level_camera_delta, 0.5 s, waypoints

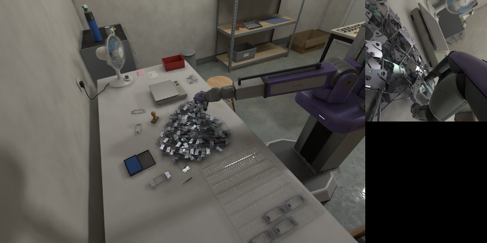R 50 773 992, 7 92 39, -77 -20 60, 25, tips 16 17 123, 15 77 123, 6 36 87, -9 32 78, -18 32 70. Base. Camera 819, -6 68 73, 100 9 0

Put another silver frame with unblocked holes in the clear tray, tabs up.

R499504500500500500493t500508500i499498500m500500499r500500500l500500500 B500500500
